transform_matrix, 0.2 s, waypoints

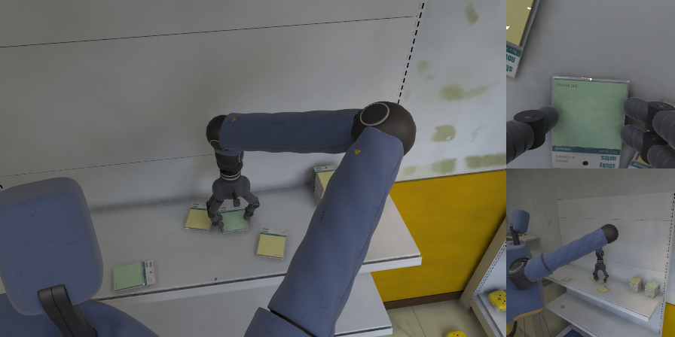R 707 56 28, 0 0 -100, -52 85 -1, 63, tips 0 -43 176, 15 42 178, -15 42 178. Base. Camera -138 -337 1082, 69 27 -67, 35 -94 -1
matrix: -0.855 -0.519 0.005 0.707 -0.519 0.855 -0.004 0.056 -0.002 -0.006 -1.000 0.028; gripper: 0.063; thumb: 0.000 -0.043 0.176; index: 0.015 0.042 0.178; middle: -0.015 0.042 0.178
base: 0.000 0.000 0.000

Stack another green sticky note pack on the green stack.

matrix: -0.856 -0.517 0.000 0.707 -0.517 0.856 0.004 0.055 -0.002 0.003 -1.000 0.027; gripper: 0.052; thumb: 0.000 -0.032 0.176
base: 0.000 0.000 -0.001
